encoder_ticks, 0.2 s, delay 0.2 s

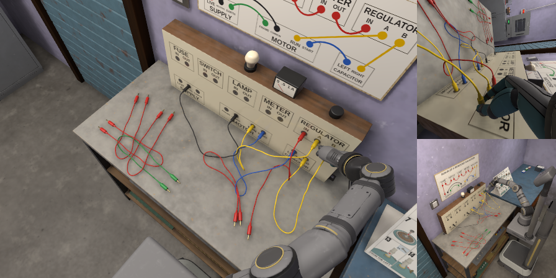R joints 38 58 37 51 19 62 -131, 659 -93 994, 60 0 -80, -1 100 0, 1, tips 13 31 105, 13 50 106, 6 37 53. Torso joints 543. Base. Camera 143 -58 1739, 40 32 -86, 62 -79 0
2486,2704,2473,2630,2260,2749,559,1,13,31,105,13,50,106,6,37,53,543,0,0,2048

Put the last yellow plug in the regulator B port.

2475,2715,2469,2603,2256,2758,566,0,15,53,95,18,27,96,6,37,53,543,0,0,2048
